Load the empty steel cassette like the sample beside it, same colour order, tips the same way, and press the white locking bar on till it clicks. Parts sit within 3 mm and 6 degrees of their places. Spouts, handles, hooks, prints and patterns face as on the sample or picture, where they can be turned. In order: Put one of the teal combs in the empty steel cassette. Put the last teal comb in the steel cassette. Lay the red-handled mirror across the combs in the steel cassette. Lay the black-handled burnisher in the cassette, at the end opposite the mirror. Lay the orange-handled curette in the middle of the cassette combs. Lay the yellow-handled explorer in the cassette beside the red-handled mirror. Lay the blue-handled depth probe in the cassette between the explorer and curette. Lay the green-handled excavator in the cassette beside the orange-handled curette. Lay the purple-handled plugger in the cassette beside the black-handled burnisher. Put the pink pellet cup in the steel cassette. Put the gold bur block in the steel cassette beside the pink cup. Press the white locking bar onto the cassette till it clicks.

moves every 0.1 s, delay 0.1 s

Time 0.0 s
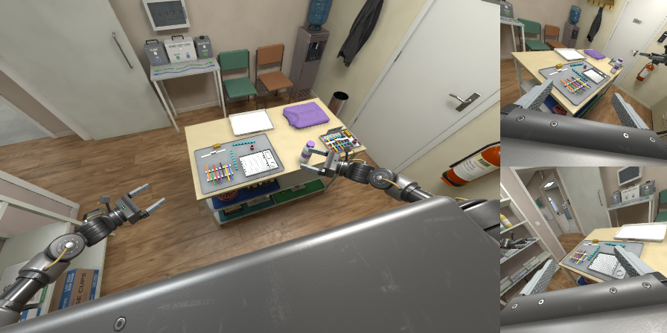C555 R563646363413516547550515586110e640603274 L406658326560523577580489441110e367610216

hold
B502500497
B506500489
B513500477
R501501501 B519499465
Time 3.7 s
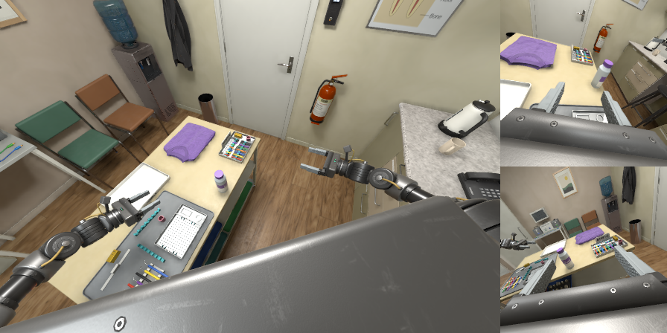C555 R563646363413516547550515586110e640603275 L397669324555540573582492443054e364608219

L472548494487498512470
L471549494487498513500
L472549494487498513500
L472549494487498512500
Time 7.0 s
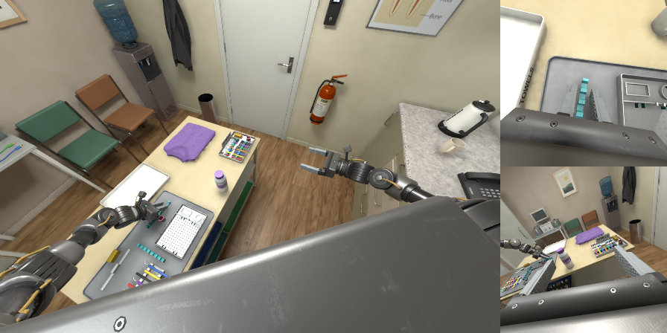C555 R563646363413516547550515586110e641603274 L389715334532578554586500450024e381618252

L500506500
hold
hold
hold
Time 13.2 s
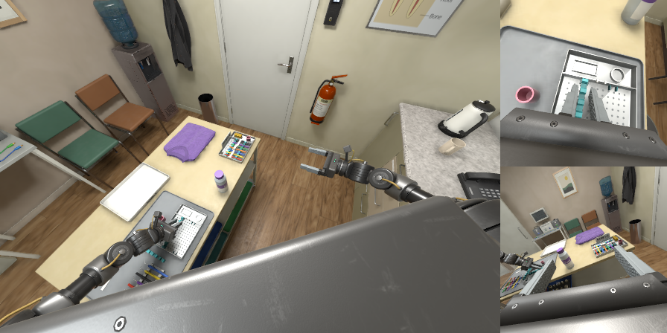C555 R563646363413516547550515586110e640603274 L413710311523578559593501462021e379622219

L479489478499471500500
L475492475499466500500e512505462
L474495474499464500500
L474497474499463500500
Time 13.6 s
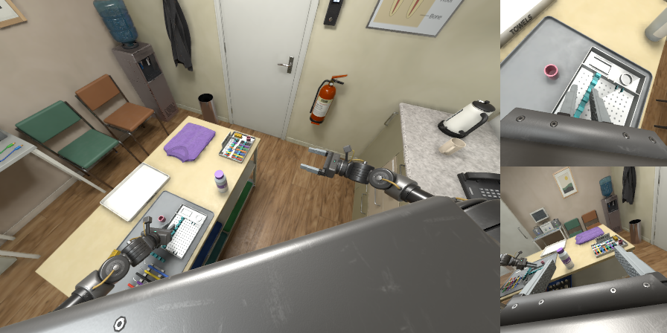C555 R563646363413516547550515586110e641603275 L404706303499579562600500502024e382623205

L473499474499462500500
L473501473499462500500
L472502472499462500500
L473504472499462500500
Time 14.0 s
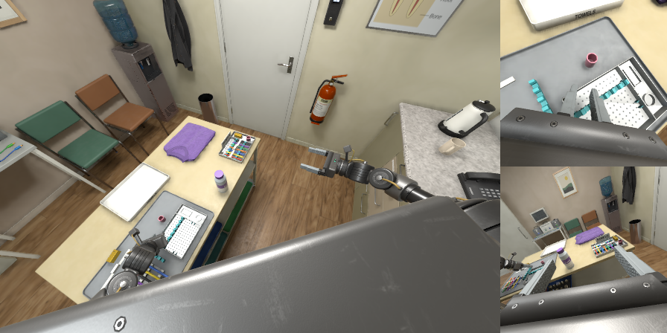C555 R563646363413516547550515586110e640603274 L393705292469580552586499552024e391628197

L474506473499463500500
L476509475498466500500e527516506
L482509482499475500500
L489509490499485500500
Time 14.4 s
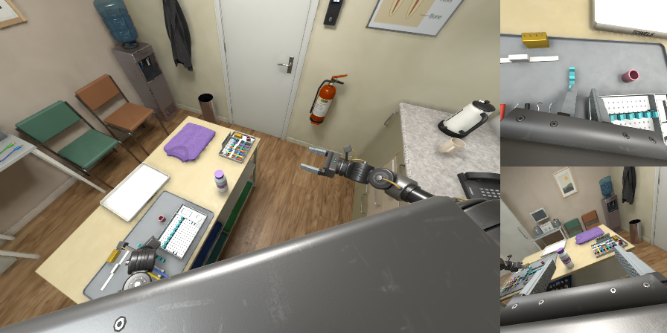C555 R563646363413516547550515586110e640603275 L383708282450581530552500585024e401633198

L494506495500492501500
hold
L499501500500499500500
hold
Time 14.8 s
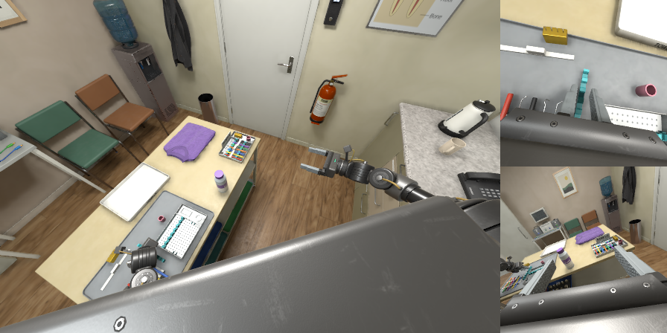C555 R563646363413516547550515586110e641603275 L381710280447581525543500590024e403634200

hold
hold
L499504500
L499510500
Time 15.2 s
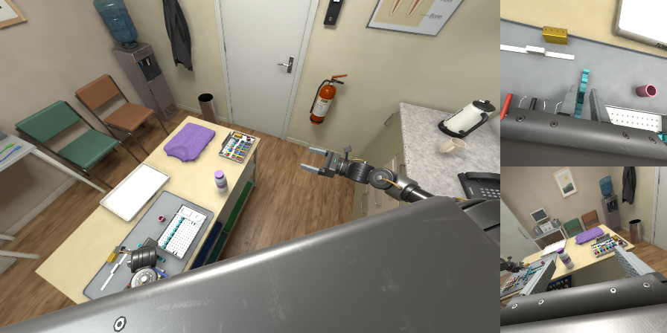C555 R563646363413516547550515586110e641603275 L381710280447581525543500590024e403634200

L500514500500500501500
L500516500
L500511500
L500506500
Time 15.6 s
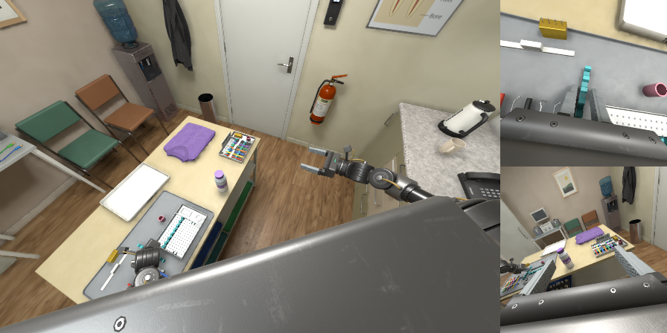C555 R563646363413516547550515586110e640603274 L381716280446581525543501590024e405636201

hold
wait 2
L500500500500500500476
hold
hold
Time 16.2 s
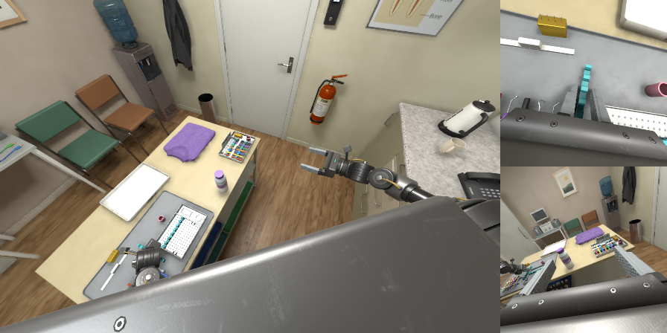C555 R563646363413516547550515586110e641603274 L381716280446581525543500590024e405636201

hold
hold
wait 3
L500496500
L501491500500502500500
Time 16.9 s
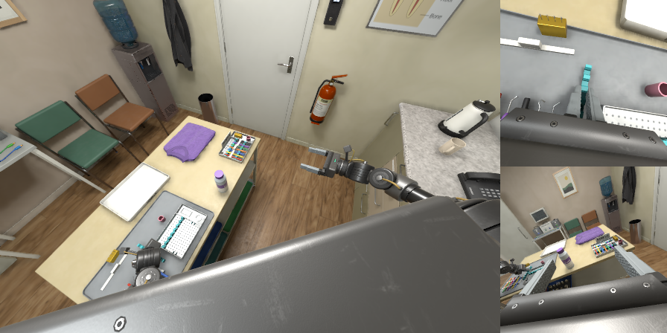C555 R563646363413516547550515586110e641603274 L381716280446581525543500590011e405636201

L509481504500509500500
L518473508500518500500
L528473513501528501500
L534479516501534501500e477484486
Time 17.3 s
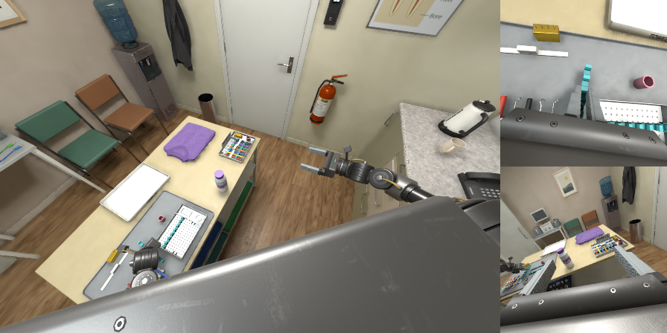C555 R563646363413516547550515586110e641603274 L386708282451581534557501582011e398631197

L538487518501538501500
L539492519502538500500
L539497518502539500500
L539499518501539500500
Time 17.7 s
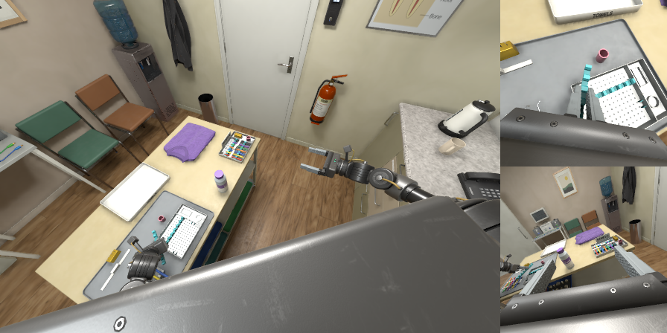C555 R563646363413516547550515586110e640603275 L401703289473579555590501543011e389626196

L538502518501538499500
L538504518501538499500
L537507517501537499500
L534509515501534499500
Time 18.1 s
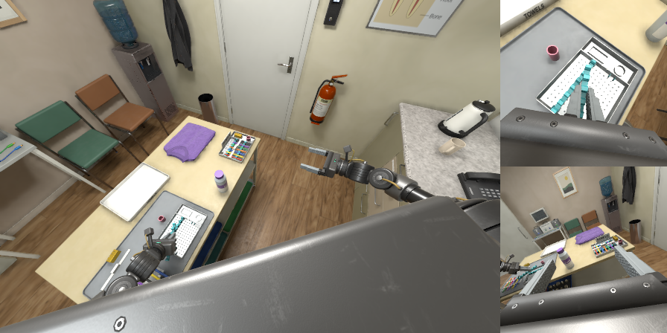C555 R563646363413516547550515586110e641603275 L416704296504578563600501492011e381622205

L525510511501525499500
L515510507500516499500
L507507504500508499500
L503503502
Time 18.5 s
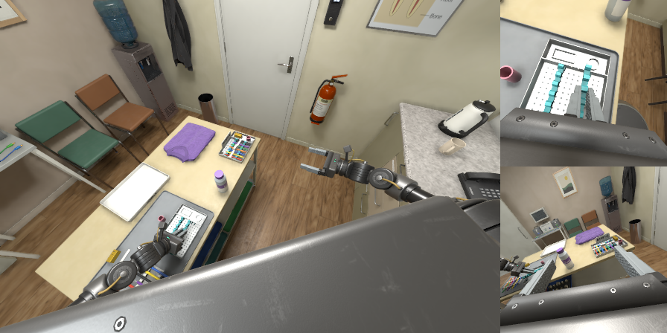C555 R563646363413516547550515586110e641603274 L425708300524577559592501461011e379622212

L501501500
hold
L500501500
hold
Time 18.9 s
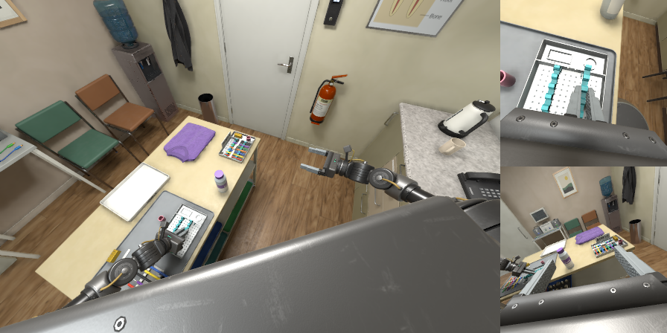C555 R563646363413516547550515586110e640603275 L426708300525577558592500460011e380623212

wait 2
L500500500
L500502500499500500500
L500505501
L500506501
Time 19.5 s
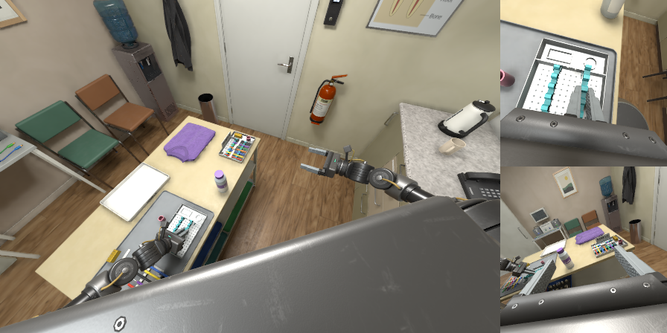C555 R563646363413516547550515586110e640603275 L426709301525578558592500460011e380623213

L500505499
L499504498
L499503497
L500503498499500501500
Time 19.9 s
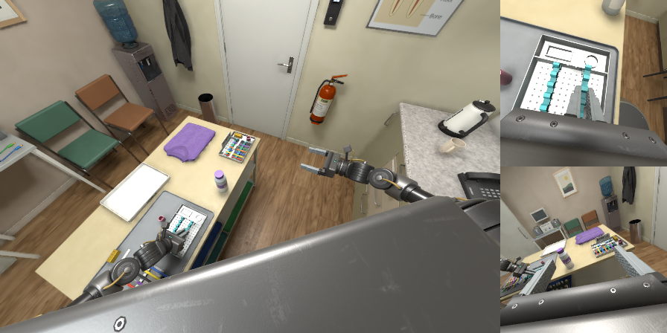C555 R563646363413516547550515586110e640603275 L426711300525578558592500460011e381624213

L500504499
L500506500498500501500
L499506500497500501500
L500506500497500501500
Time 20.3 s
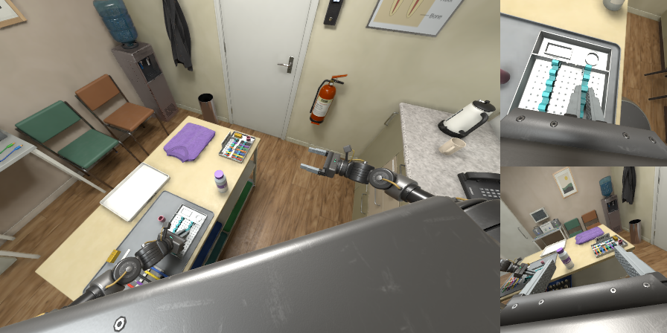C555 R563646363413516547550515586110e640603274 L426713300524580556592500460011e381624214

L500505501498500501500
L500504501
L500503501
L500503500
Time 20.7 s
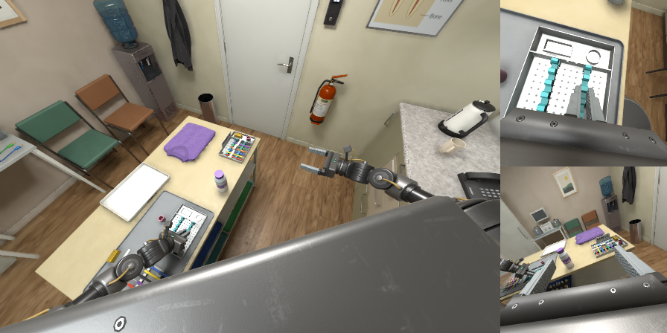C555 R563646363413516547550515586110e641603274 L426715300523581554592500460011e382625216

hold
L500501500
L500501500499500500510
hold
hold
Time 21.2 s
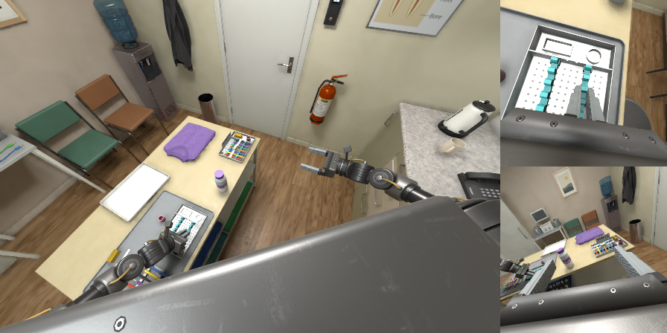C555 R563646363413516547550515586110e640603275 L426716300524581554592500460011e382625216

hold
hold
hold
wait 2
L500497500
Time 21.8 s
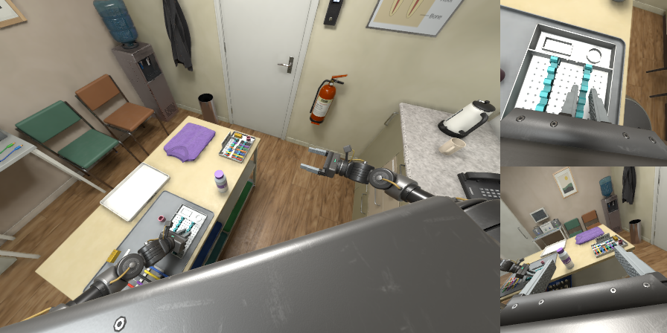C555 R563646363413516547550515586110e640603275 L426716300524581553592500460021e382625216

L500493500
L500488499
L498484498500499501500
L491483489496492502500
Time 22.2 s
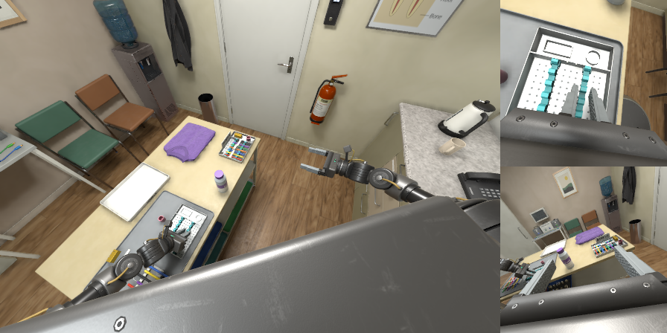C555 R563646363413516547550515586110e640603274 L426712300523581554592500460021e380623215

L483484479492483502491
L474488469488475503500
L468491463485470503500e495492478
L465495460483468501500
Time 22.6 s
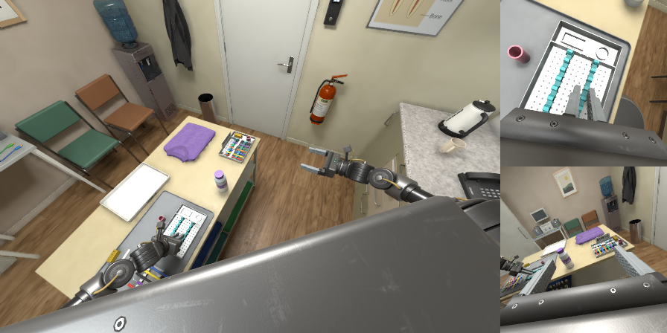C555 R563646363413516547550515586110e640603275 L418707291507588547599500485012e377620207

L465497460483467499500
L465499460483467498500
L466501460484467496500
L465502460484467494500
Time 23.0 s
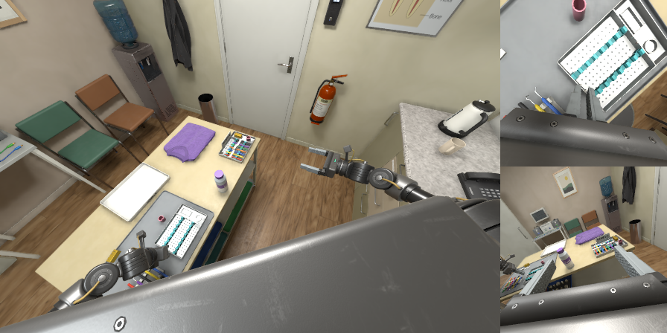C555 R563646363413516547550515586110e640603274 L404705275492597525595500530012e375616203

L465504459484468492500
L465505459485467490500
L466507459487467488500
L467508460489468487500
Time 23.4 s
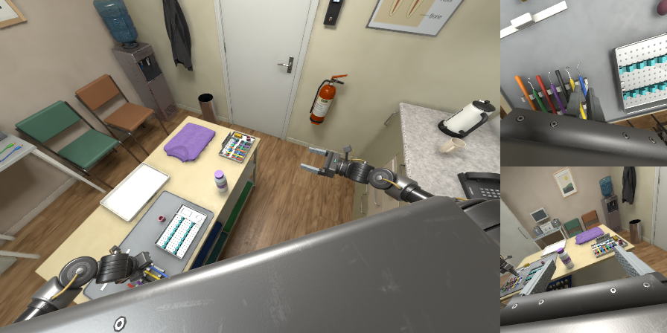C555 R563646363413516547550515586110e640603274 L390707259498600503572500569012e371612201

L469509463490471487500
L478509474493480491500
L487509485496488495500
L495506493499494498500
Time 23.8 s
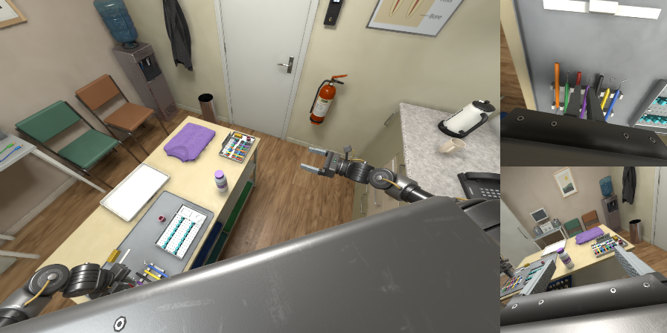C555 R563646363413516547550515586110e641603275 L380710246514599493544500590012e369609199

L498503497
L499501499500500500500
L499500500
hold
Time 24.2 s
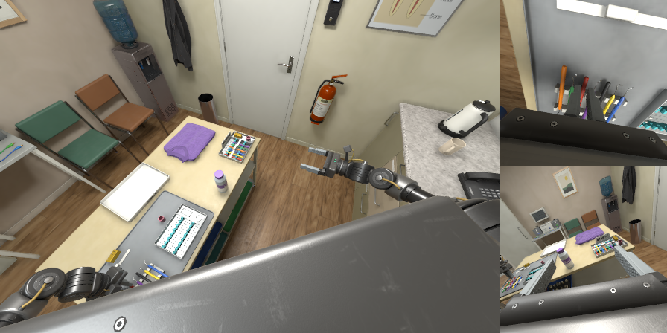C555 R563646363413516547550515586110e640603275 L378712244516599493540500591012e369609199

hold
L500504500
L500507500
L500510500
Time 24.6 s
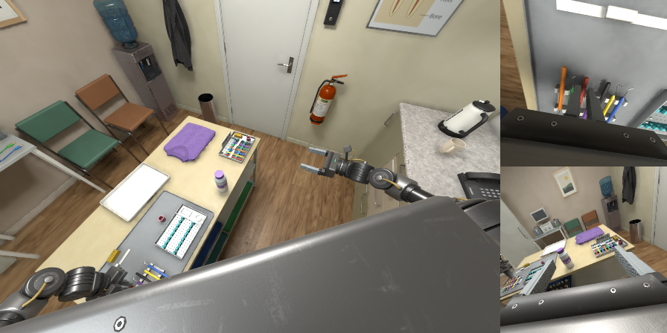C555 R563646363413516547550515586110e641603274 L378713244516599493541500591012e369610199

L500510501
L500507501
L499503500
hold
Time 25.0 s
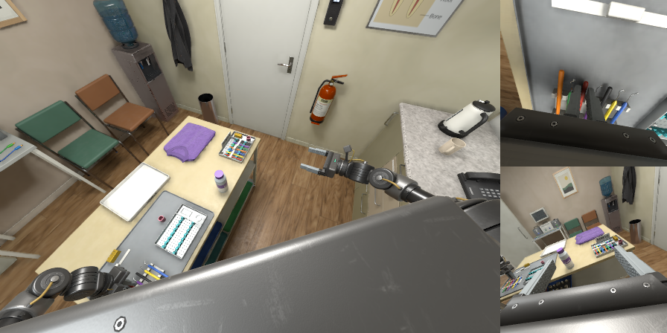C555 R563646363413516547550515586110e641603274 L378716245516598493541500591012e370611200

L500501499
L500500500500500499488
hold
L500500500
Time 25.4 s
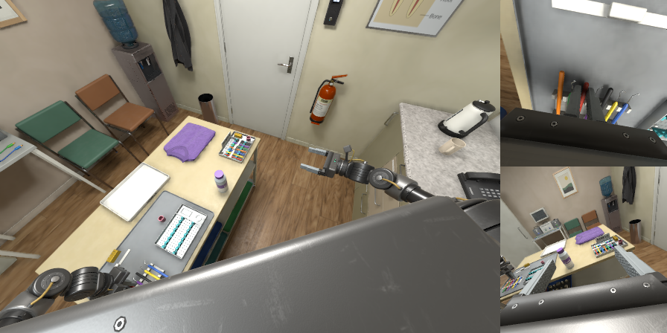C555 R563646363413516547550515586110e640603275 L378716245517598493541500591007e370611200

hold
hold
hold
L500497500
L500494500
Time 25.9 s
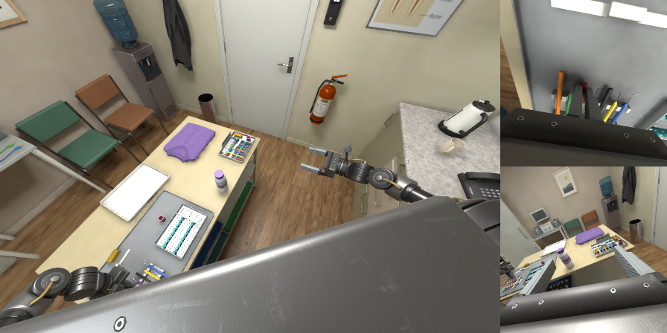C555 R563646363413516547550515586110e641603275 L378716245517598493541500591007e370611200

L500490500e499497496
L501487500500499500500
L505482503500490500500
L509479508500480500500
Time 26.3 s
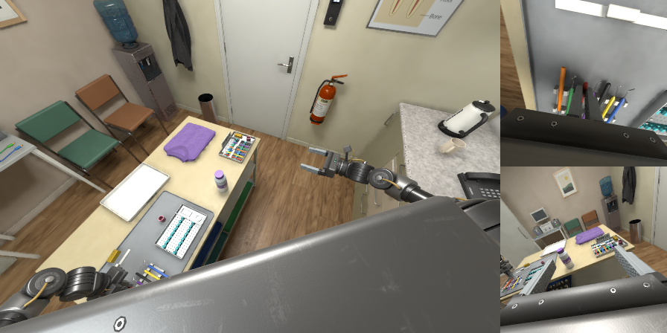C555 R563646363413516547550515586110e641603275 L379711245517598494536500593007e369609198

L514480511500471500500
L517484512500466500500
L519490513500463499500
L519495513500462499500
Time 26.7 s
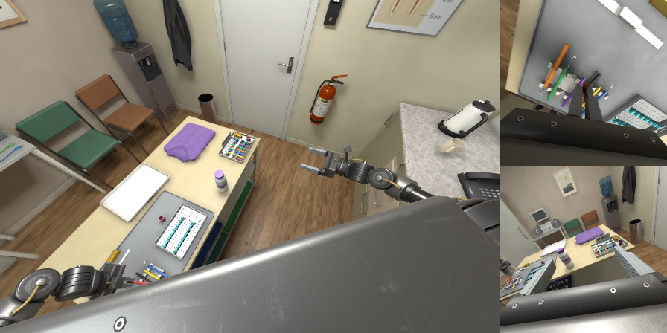C555 R563646363413516547550515586110e640603275 L385704250518598502492500600007e371610193

L518497514500461500500
L518498513500462500500e521517490
L518498513500462500500
L518499513500462500500
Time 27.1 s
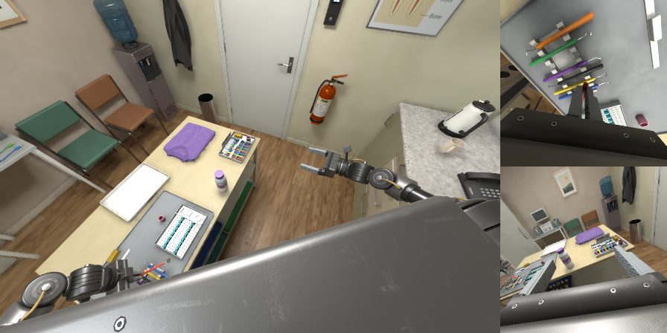C555 R563646363413516547550515586110e641603274 L392703255515598511442500581007e379615189

L518499513500463500500
L518500514500463500500
L518500514500462500500
L518500514500462500500
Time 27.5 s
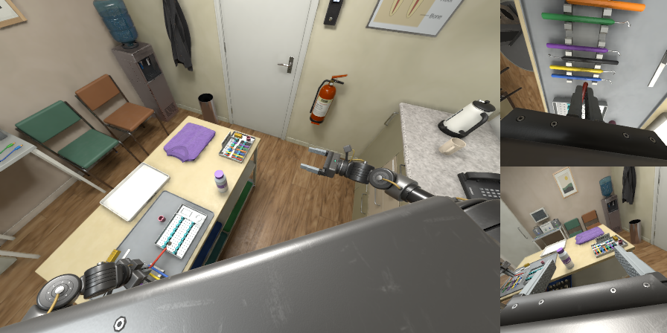C555 R563646363413516547550515586110e641603275 L400703261507598516409500541007e389623188

L518500513501462500500e536521500
L519501513501462500500e540521502
L519501513500462500500e542521504
L518501514500463500500
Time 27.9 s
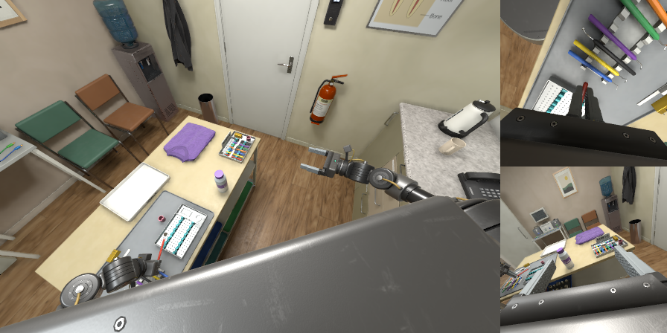C555 R563646363413516547550515586110e641603275 L407703266498598518401500489007e404631188

L518502514500462500500
L518503513500463500500
L518503513500463500500
L518504513500463501500
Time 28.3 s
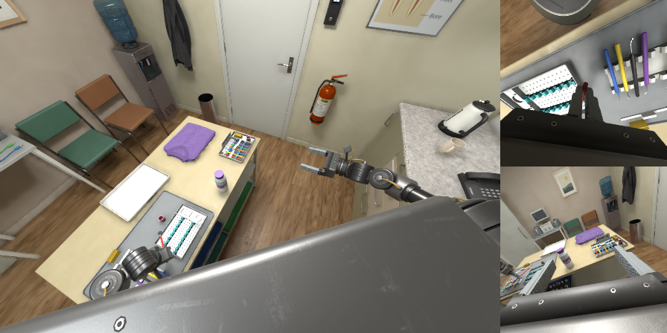C555 R563646363413516547550515586110e640603274 L414704272490598514420500440007e419637191

L517510513500464501500
L515517511501467500500
L510518509501476500500
L506514505501485500500
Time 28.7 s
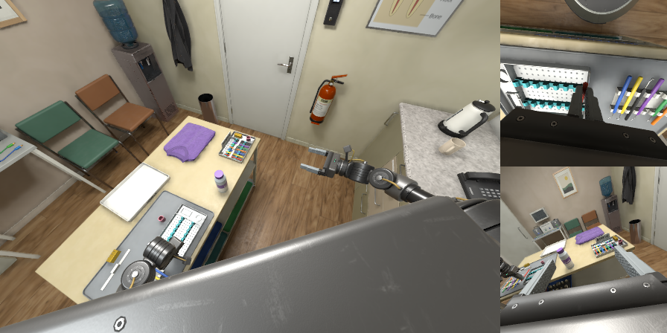C555 R563646363413516547550515586110e641603274 L421710276484598508454500411007e414638198

L503508503500493500500
L501503501500497500500
hold
L500500500
